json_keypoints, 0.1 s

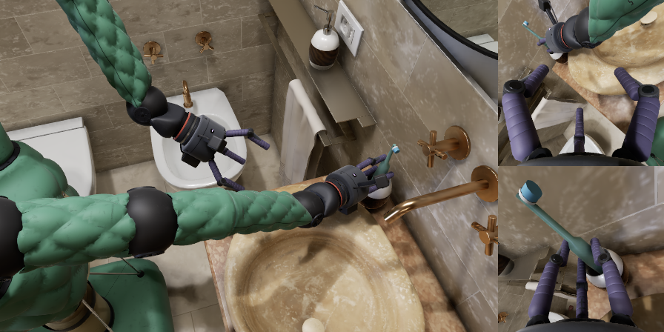R 888 -86 133, 93 32 -21, 31 -95 -7, 36. L 585 -51 211, 73 -43 -54, -55 -83 -9, 102. Camera 446 -506 893, 16 55 -82, 96 -28 0
{"right": {"points": [777.4, -124.4, 157.7, 879.7, -59.8, 134.4, 897.0, -112.9, 130.6]}, "left": {"points": [497.6, -0.3, 275.8, 551.3, -102.1, 206.0, 618.4, -0.7, 216.5]}}

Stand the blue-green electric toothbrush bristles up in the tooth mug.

{"right": {"points": [777.9, -124.5, 158.1, 877.9, -52.6, 135.4, 899.9, -120.2, 130.5]}, "left": {"points": [497.5, -0.3, 275.7, 551.3, -102.1, 206.0, 618.4, -0.8, 216.5]}}
